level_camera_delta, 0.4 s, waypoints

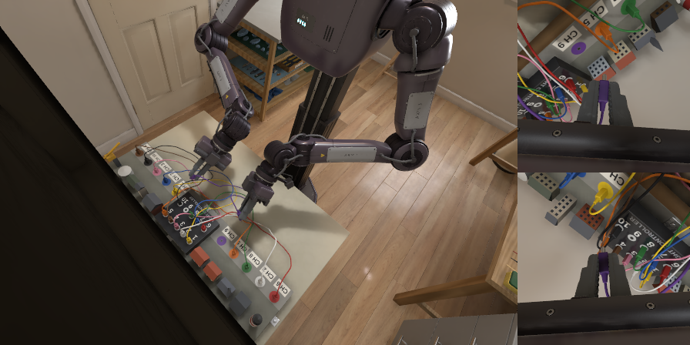R -138 683 423, -61 69 -40, 79 56 -24, 11. L 20 684 294, -43 71 -56, 22 -52 -82, 11. Base. Camera 1661, 8 84 54, 99 -10 0

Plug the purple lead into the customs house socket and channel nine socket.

R477521437475514461489 L452534466535503527489 B500500500
